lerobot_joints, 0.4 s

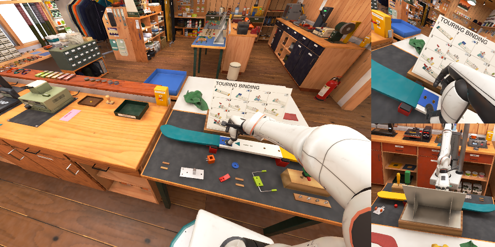R joints -9 -4 131 24 17 -23, 556 143 114, 2 19 -98, 99 11 4, 37, tips 20 26 164, 22 106 166, 9 63 94, -14 59 82, -31 57 74. Torso joints 472. Base. Camera 17 186 699, 66 25 -70, 36 -93 0
{"j1.pos": -9.0, "j2.pos": -4.0, "j3.pos": 130.8, "j4.pos": 24.1, "j5.pos": 17.3, "j6.pos": -23.3, "grip.pos": 27, "thumb_x.pos": 20.4, "thumb_y.pos": 26.3, "thumb_z.pos": 164.3, "index_x.pos": 22.4, "index_y.pos": 106.0, "index_z.pos": 166.3, "middle_x.pos": 8.9, "middle_y.pos": 63.1, "middle_z.pos": 93.8, "ring_x.pos": -13.7, "ring_y.pos": 59.2, "ring_z.pos": 82.4, "little_x.pos": -30.9, "little_y.pos": 57.4, "little_z.pos": 74.4, "t1.pos": 471.9, "forward.pos": 0.0, "left.pos": 0.0, "turn_left.pos": 0.0}

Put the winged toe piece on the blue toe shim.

{"j1.pos": -8.9, "j2.pos": -5.0, "j3.pos": 129.8, "j4.pos": 20.3, "j5.pos": 19.5, "j6.pos": -20.6, "grip.pos": 27, "thumb_x.pos": 20.6, "thumb_y.pos": 26.1, "thumb_z.pos": 164.5, "index_x.pos": 22.1, "index_y.pos": 106.5, "index_z.pos": 166.1, "middle_x.pos": 8.9, "middle_y.pos": 62.1, "middle_z.pos": 104.4, "ring_x.pos": -13.7, "ring_y.pos": 56.9, "ring_z.pos": 92.7, "little_x.pos": -30.5, "little_y.pos": 56.2, "little_z.pos": 80.6, "t1.pos": 471.9, "forward.pos": 0.0, "left.pos": -0.1, "turn_left.pos": 0.0}
